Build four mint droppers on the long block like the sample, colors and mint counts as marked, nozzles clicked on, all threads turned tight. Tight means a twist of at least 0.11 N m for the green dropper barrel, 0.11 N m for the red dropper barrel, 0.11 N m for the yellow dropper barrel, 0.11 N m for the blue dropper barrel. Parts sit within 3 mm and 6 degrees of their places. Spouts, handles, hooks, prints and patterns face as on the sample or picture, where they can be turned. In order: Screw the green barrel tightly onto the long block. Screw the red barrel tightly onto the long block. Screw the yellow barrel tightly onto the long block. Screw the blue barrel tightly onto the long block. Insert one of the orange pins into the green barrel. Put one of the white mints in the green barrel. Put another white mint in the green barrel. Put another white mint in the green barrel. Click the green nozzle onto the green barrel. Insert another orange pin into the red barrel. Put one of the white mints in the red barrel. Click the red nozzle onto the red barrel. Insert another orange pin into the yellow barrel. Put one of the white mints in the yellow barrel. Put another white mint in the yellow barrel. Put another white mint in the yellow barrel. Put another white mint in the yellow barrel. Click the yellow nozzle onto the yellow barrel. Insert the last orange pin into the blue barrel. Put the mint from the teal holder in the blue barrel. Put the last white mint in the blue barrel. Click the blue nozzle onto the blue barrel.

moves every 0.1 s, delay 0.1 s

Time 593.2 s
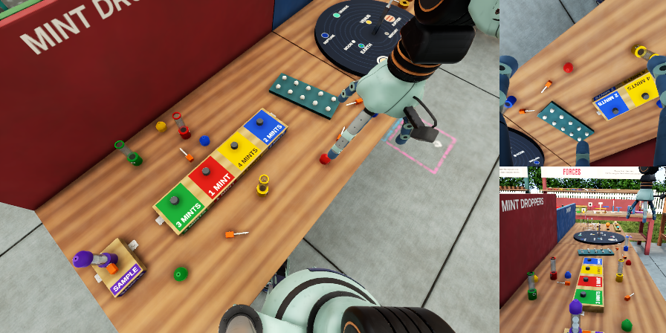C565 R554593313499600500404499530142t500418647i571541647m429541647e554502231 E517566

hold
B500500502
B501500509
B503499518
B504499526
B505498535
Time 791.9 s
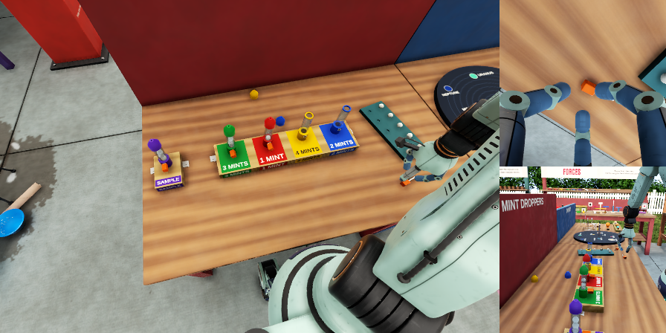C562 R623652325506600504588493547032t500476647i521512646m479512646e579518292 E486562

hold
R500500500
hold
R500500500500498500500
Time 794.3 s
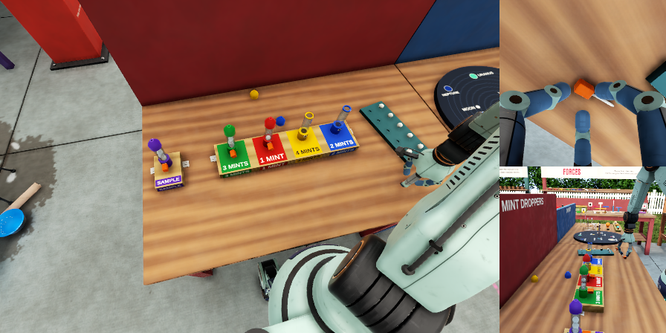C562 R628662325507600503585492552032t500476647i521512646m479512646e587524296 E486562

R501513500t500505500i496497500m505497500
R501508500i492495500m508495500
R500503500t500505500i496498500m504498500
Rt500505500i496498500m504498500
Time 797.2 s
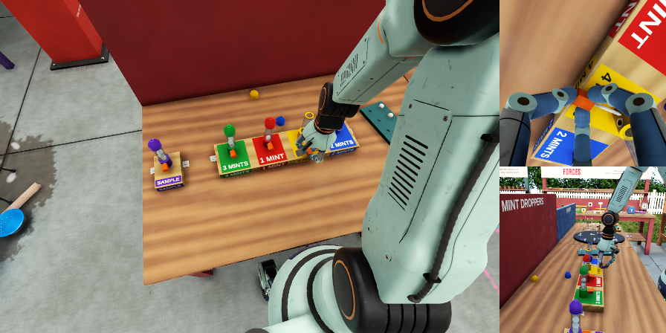C562 R548655347499600508475492596014t500484645i514507645m487507645e548517299 E486562

hold
R502500501
R504500501
R505500502
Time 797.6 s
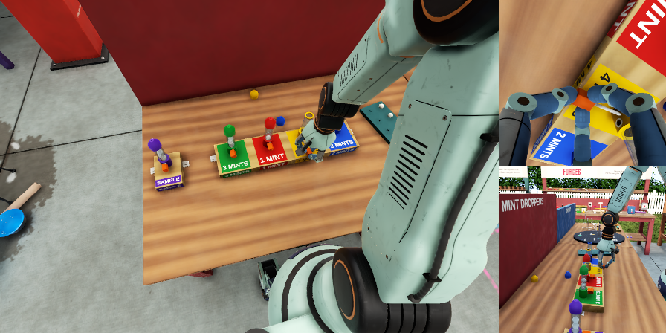C562 R548655348498600509475491596014t500484645i514507645m487507645e548517299 E486562

R505499503499499500500
R504499503
R503500503
R502500504
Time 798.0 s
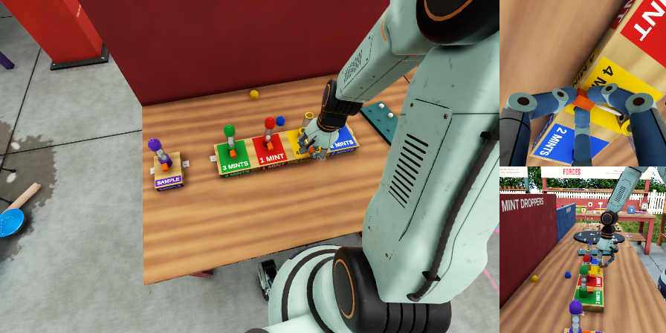C562 R550655349498600508474492596014t500484645i514507645m487507645e549518300 E486562

R501500506
R499500506
R499500505
R499500505
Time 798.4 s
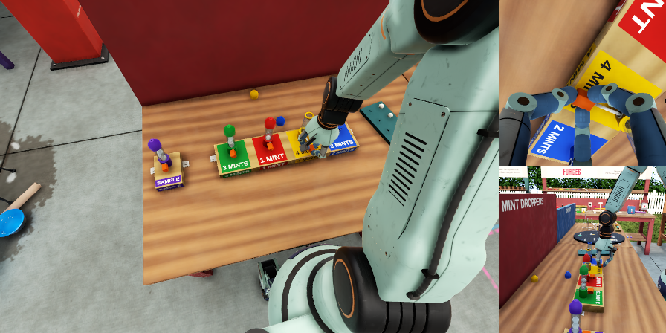C562 R551655351498600508474492596014t500484645i514507645m487507645e549518301 E486562

R498500506
R498500506
R499500505
R499500505
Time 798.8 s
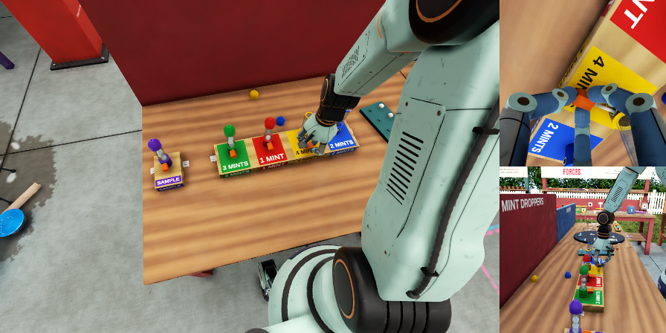C562 R550655353498600508474492596014t500484645i514507645m487507645e549519302 E486562

R498500506
R498500506
R499500505
R499500505
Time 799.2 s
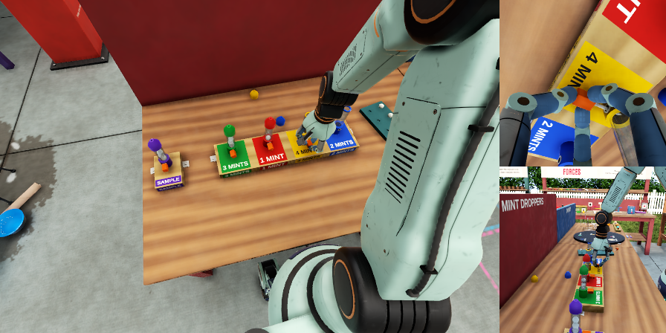C562 R550655356498600508474492596014t500484645i514507645m487507645e549520303 E486562

R498500506
R498500506
R499500505i486495493
R499500505
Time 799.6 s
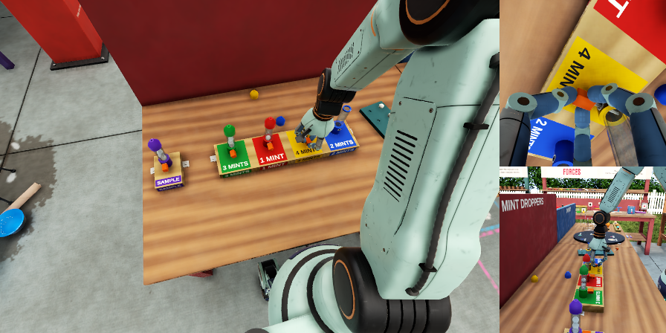C562 R549655358498600508474492596014t500484645i514507645m487507645e548521304 E486562

R499500505
R499500504
R500500503
R500500502
